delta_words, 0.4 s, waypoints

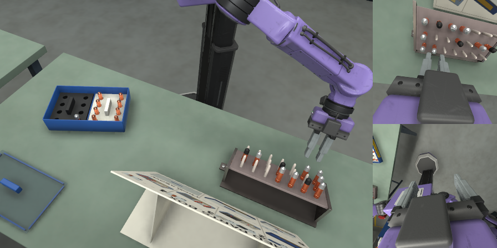R -326 146 1237, 0 100 0, -26 0 97, 94. L 370 623 390, -21 87 -45, -91 0 42, 20. Base. Camera 1587, 3 79 61, 100 -4 0

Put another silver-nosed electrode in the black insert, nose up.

R left 1 away 1 L left 9 down 39 near 23 tipaway 0 B500500500
